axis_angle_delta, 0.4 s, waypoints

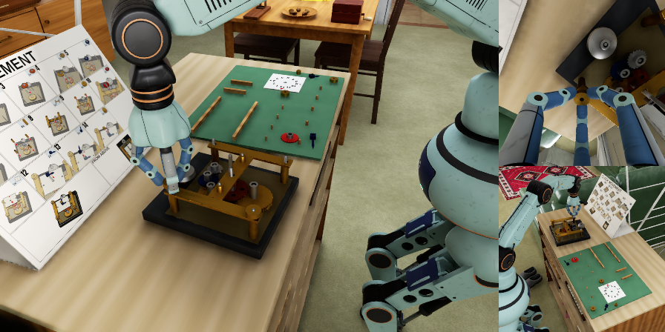R 523 370 100, -1 0 -100, -99 -15 1, 20, tips 0 -18 146, 15 9 146, -16 9 146. Base. Camera 240 786 500, 25 -75 -61, -95 -31 -1

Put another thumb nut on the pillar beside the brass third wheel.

position: 0.0 0.0 -0.8; rotation: -0.03 0.01 -1.00 15.0; gripper: 0.5; thumb: 0.0 0.6 -0.3; index: -1.1 -0.4 -0.5; middle: 1.1 -0.6 -0.6
base: 0.0 0.0 0.0
